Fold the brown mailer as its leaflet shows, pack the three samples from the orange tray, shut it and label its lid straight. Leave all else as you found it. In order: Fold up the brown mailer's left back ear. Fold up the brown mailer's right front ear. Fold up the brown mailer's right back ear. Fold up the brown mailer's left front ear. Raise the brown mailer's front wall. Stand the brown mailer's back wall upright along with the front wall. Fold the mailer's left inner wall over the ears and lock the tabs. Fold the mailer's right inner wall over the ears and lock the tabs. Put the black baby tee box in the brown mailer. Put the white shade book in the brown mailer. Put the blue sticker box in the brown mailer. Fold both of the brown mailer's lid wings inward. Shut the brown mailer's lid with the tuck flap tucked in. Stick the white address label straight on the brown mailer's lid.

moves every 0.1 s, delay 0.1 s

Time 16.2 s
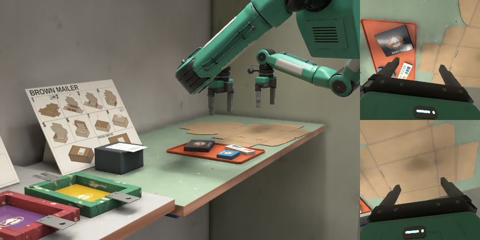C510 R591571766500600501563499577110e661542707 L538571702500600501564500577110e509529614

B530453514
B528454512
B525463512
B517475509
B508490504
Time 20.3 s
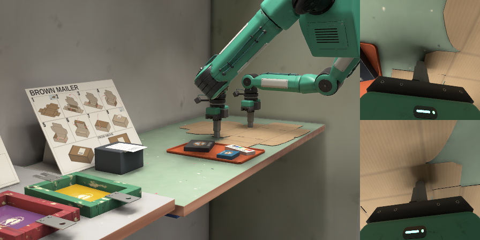C510 R578600790500600500559500581000e655542731 L537600730499600499559501581000e526534636

L514474517
L521478527
L527487534502500499540
L525502532
L516512522
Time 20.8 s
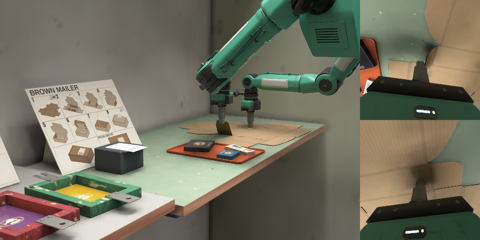C510 R578600790499600500559500581000e655542731 L546588742499600500559501581012e531531648

L511520515
R503506499 L510527514e525495531
R508497506 L509529511
R515488517 L506523508
R523485530 L504513503
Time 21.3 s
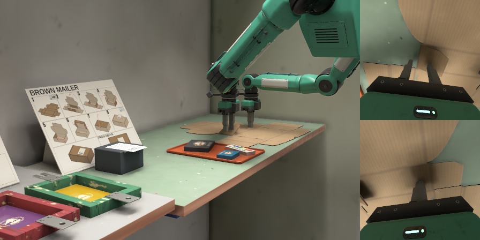C510 R580599792500600500559500581000e657542733 L552601751500600500559500581040e539532656

R529490537
R533499541 L501506497
R531504540
R522509526
R511511510
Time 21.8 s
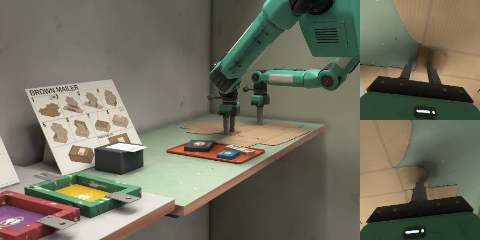C510 R594597811500600499559501581000e662537741 L552601751500600501559499581039e539532656

R502510499
R498507495
R494504491
R491504486
R491501486
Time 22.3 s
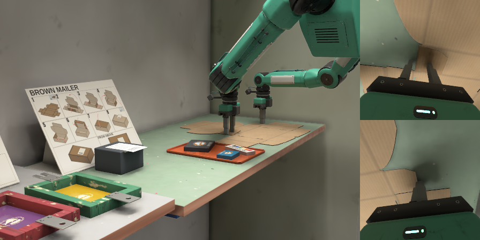C510 R596600813500600500559500581000e662536742 L552601751500600501559499581039e539532656

R494497489
R496488493
R497480494
R493475491
R489475485
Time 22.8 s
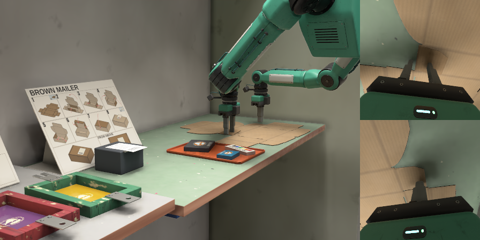C510 R593596809500600500559500581000e662538740 L552601751500600501559499581040e539532656

R481479475
R477486469500500500540
R479498472
R486510479
R489522482
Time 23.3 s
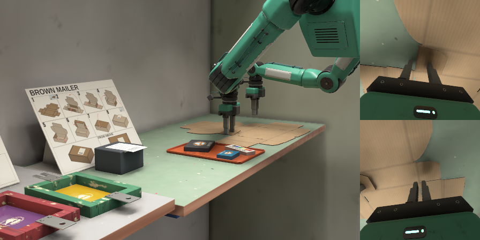C510 R584587797500600500559500581021e659540736 L552601751500600501559499581040e539532656

R489529483 L501504497
R491528485 L500499495
R494523489 L498491493
R498513493 L497477488
L498465484499500500500
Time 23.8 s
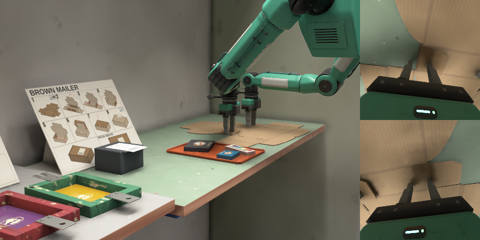C510 R579600790500600500559500581040e656543731 L552600751500600501559499581040e538532655

L505463482
R501501498 L514467481499500500460
R502496500 L527479482e504498507
R505488503500500499460 L537492483
R510476510 L544503482
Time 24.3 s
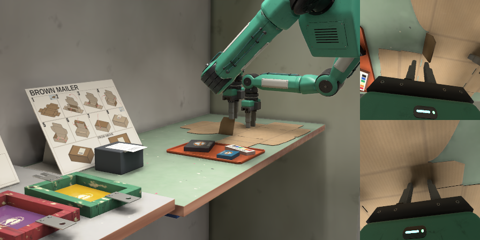C510 R579599790500600500559500581038e656543731 L559583741499600500559500581000e533533648

R517470515500500500500 L546509479
R527473515 L544513474
R536481510 L542516470
R543490501 L540518469e518513497
R547496492 L539519469e518512497
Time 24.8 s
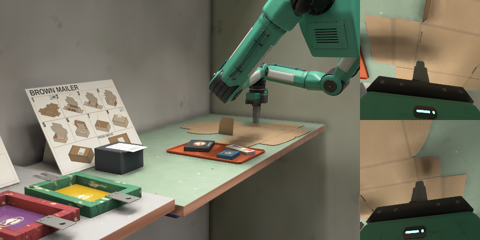C510 R590587797500600500559500581000e665543735 L580587731499600500559501581000e540541644

R549501486 L534521473e518511498
R550502483 L529523477
R550503481 L519524484
R549504481501500499500 L510523491
R548505481 L503517496
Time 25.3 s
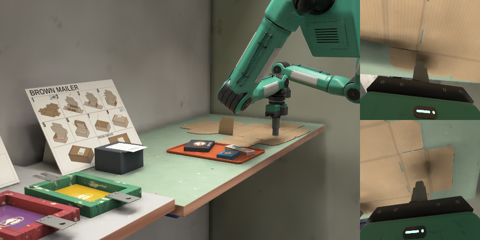C510 R616587790499600500559501581000e689551728 L597598718499600500559501581000e546548637

R547507482 L500511498
R541514484
R533520486
R521524491 L499505498
R512524494
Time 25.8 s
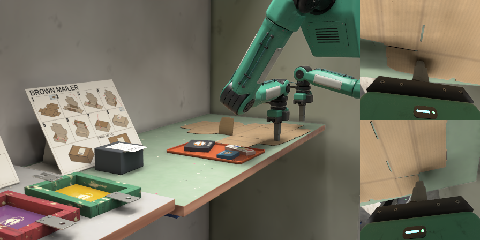C510 R639594782500600500559500581000e710553718 L598602718499600500559500581000e548549636

R505519497
R501511498
R500505499
hold
R500501499
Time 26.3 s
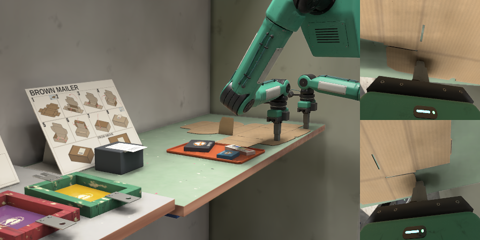C510 R642602781500600500559500581000e713554715 L598602718499600500559500581000e548549636

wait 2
R501499500 L499506498
R502497502 L499508498
R502499505
R501503506
R500506504
R498506499
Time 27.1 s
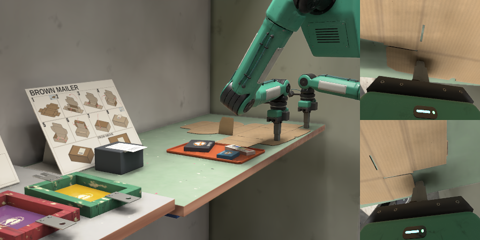C510 R643602783500600500559500581000e713553716 L598602718499600500559500581000e548549636

R495503493
R492502488
R492499488
R494494492
R493487491
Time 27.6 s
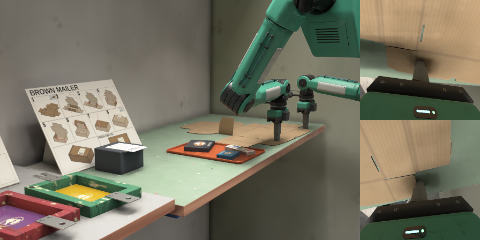C510 R642602781500600501560499580000e712554715 L598602718499600500559501581000e548549636

R492481489
R488476484 L500508499501500499500
R483475478
R475481468
R470492462498499502540
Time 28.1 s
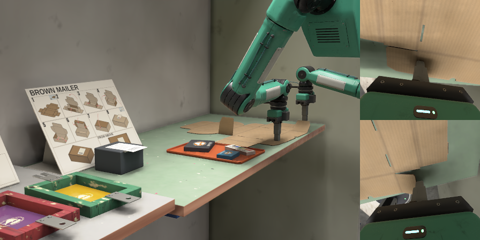C510 R639590778501600502560498580000e711553716 L598602718499600500559500581000e547549636

R473507464
R484511478
R488521482499500500500
R489529483
R491530486
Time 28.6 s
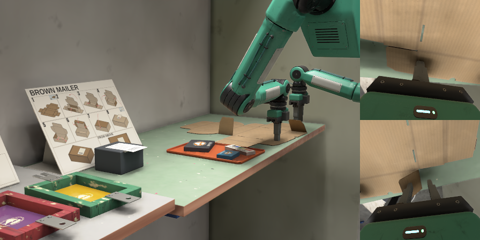C510 R628592763500600500559500581040e706557710 L598602718500600500559500581000e548549636

R494524490 L499506498
R497514494 L498498497
L495490493
L482487480
L469491467e475494480
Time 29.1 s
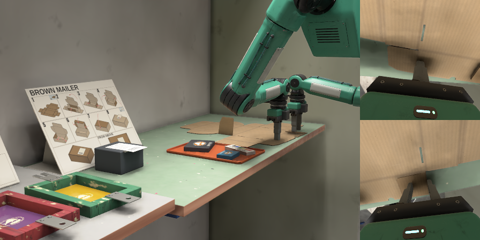C510 R626600760499600500559501581039e705558707 L598600717500600500559500581000e547549635

L469498465
L477502471
L483505475
L484505477
L487509482
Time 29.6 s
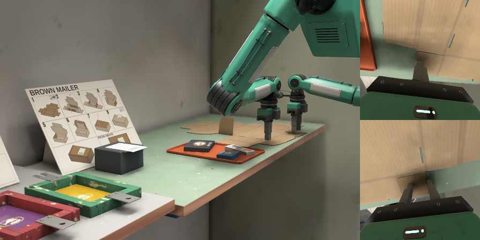C510 R626600760499600500559501581039e705558707 L585598702500600500559500581000e535547619

L491513489
L496512496
L501509501
L505505506
L508502510
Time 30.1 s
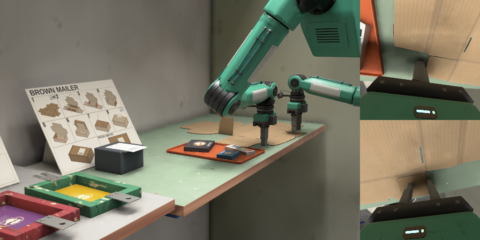C510 R626600760499600500559501581039e705558707 L581603697500600500559500581000e533547614

L508499510
L505495506
L506487507
L507479509e502496523
L511474515
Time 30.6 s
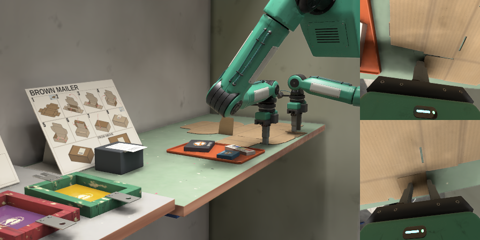C510 R626600760500600500559500581039e705558707 L583600699498600498559502581000e534547619

L515474520
L523479531
L527488537502500498540
L520498528
L513509517
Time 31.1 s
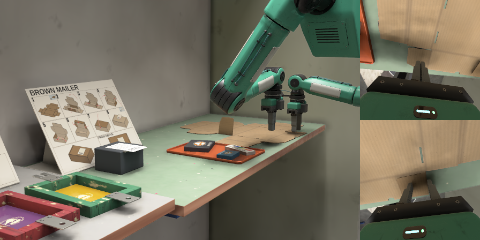C510 R626600760499600499559501581040e705558707 L592589711500600499559501581012e540546632

L510521513
R499508496 L510528514e518499523
R500502498 L509529512
R502495502501500499461 L506523508
R506482510 L503513503
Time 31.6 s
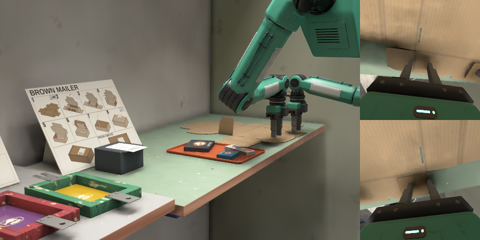C510 R626600760499600499559501581040e705558707 L598599720500600499559500581040e547547639

R509472519
R507473529500500500500
R501481537 L500501498
R491490541 L498496496
R481497542 L496488494
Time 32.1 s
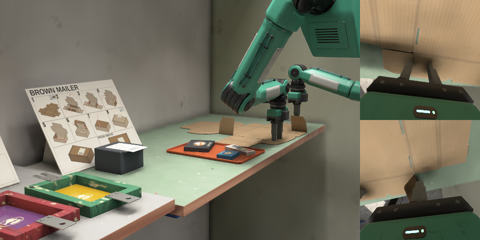C510 R628589772500600499559501581000e704555716 L599602721500600500559500581040e549548639

R473501541 L492476492
R470502540 L487466492
R469503540 L483463498
R469504540 L480467508500500500460
R470505540 L477479521e494482529
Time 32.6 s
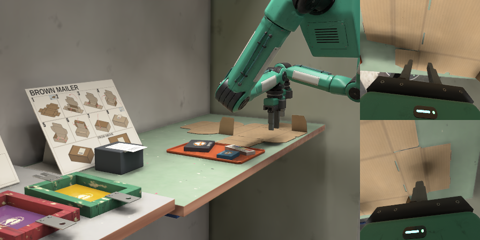C510 R615589795501600499559500581000e686548732 L594588719500600500559499581040e543546638

R470508538500500501500 L474492531e498480533
R473515533 L471503536
R478520525 L468509536
R486524513 L465513534
R494523505 L462515531
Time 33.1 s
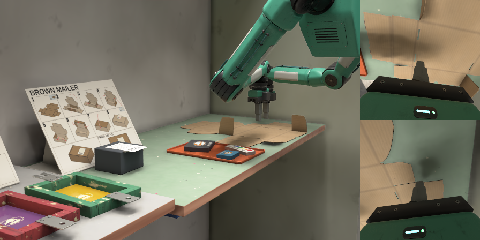C510 R600594815500600499559501581000e665536744 L579585735501600499559500581000e540538648

R498518499 L461517530501500501500
R500510498 L462518528
R501505497 L466520524
L472523520
L480524514e517486529
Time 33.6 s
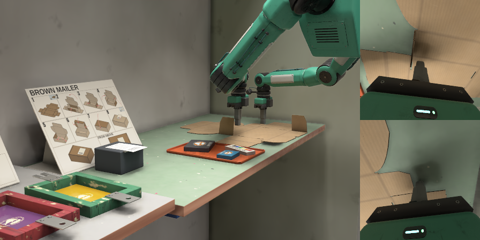C510 R598601817500600500559500581000e661533745 L560593751500600500559500581000e541532657

L489522507e517489524
L495514501
hold
hold
hold
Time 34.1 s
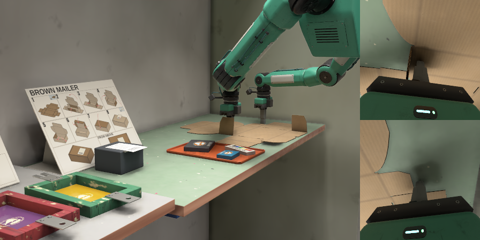C510 R598601817500600500559500581000e661533744 L554602756500600500559500581000e543530661

L500504499
L500507499
hold
hold
R497504495 L500507498
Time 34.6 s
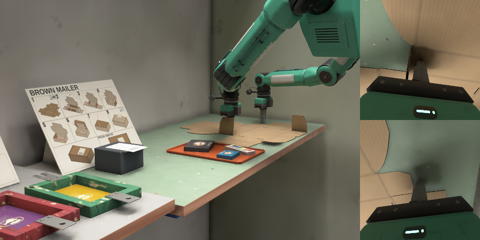C510 R598601817500600500559500581000e661533745 L554602756500600500559500581000e544530661

R494502493499499500500 L500508498
R491502490499499500500
R491501489
R492499489
R494494491
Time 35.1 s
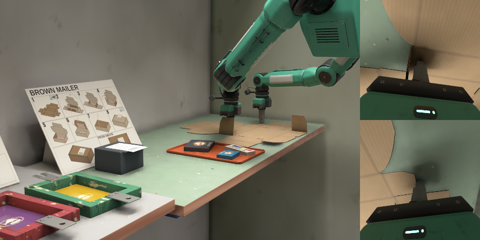C510 R596601815501600500559499581000e660534744 L554602756499600499559501581000e544530661

R493486490
R491480489
R488477484
R483476478
R476481469
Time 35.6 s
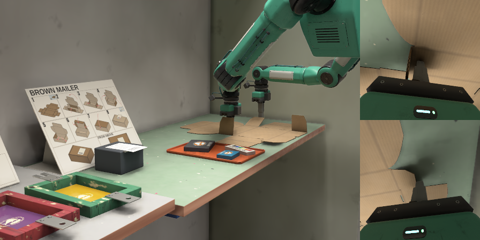C510 R594591813501600501559498581000e661535743 L554602756499600499559501581000e544530661

R471491462498500501540
R473506464
R483511477
R489521482
R490529483
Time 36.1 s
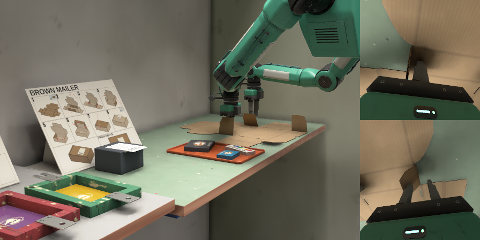C510 R582591797500600500558500581040e657539736 L554602756500600500559500581000e544530661

R491529485
R494524489 L500507498
R497514493 L501502497
R499509496 L503496496
L510486491
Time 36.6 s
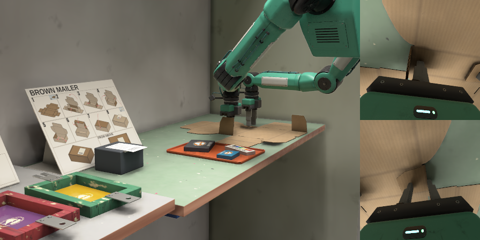C510 R580599794500600499559501581040e655540733 L555602755500600500559500581000e543531661

L515479484
L522480476
R500507497 L527483470
R501502499 L527488464e498508488
R503494502 L523493459e496508485
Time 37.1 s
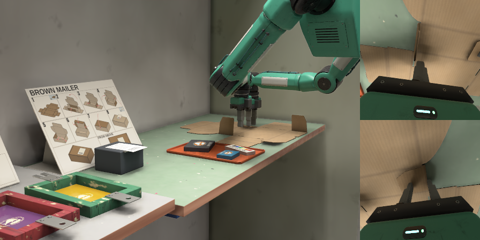C510 R580599794500600499559501581040e655540734 L565592745499600501559500581000e540535653

R507478505 L517498454e495509481
R512463506 L513500451
R517460499 L511501449
R521465489501500500460 L511502449
R523478477 L511504450
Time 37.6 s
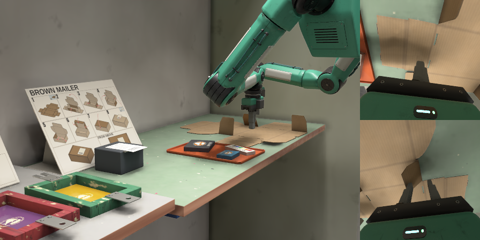C510 R585584795500600500558500581039e660541736 L573591720499600501559500581000e534541634

R525491467 L511506452
R528503461 L513511458499500499500
R532510461 L514517465e504506488
R535515464 L513521476e506505496
R538517467500500499500 L509522486
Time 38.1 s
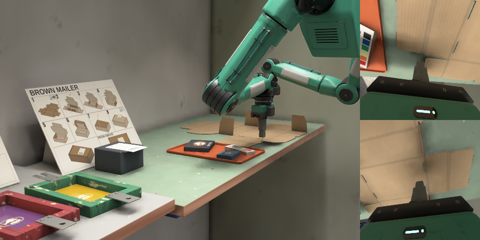C510 R601583778499600500558500581000e676551726 L580596699500600500559500581000e532546617

R538518468 L505517493
R537519469 L501511497
R533522472
R528524477
R520524484 L500501499
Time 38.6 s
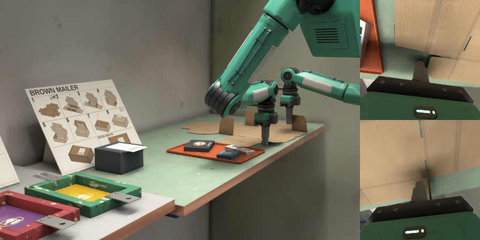C510 R620594762500600500559501581000e698558712 L582602697500600500559500581000e534547614

R511522491
R504517496
R501511497
R500506498501499500500
hold
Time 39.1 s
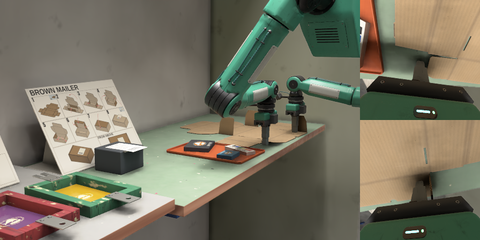C510 R624601759499600500559500581000e704559707 L582602697500600500559500581000e534547614

hold
R500507498 L503502506500499500500
R500508498 L507501512
L507496512
L506490508
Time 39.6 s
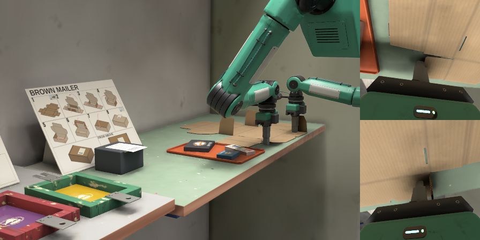C510 R624601759499600501558500581000e704559707 L584601700500600499558501582000e536548617

R500508498 L507484510
L509482513
L511482517
L514484520
L518487525
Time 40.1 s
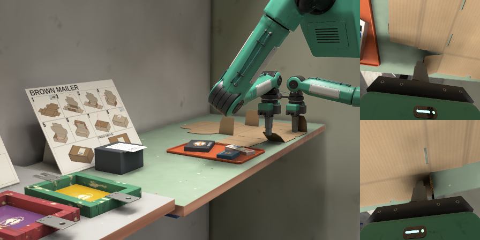C510 R624601760499600501558500581000e704558707 L587592704499600498558502581000e537547623

L521492529502500500540e519496541
L517501524
L512508517
L510521514
L511528515
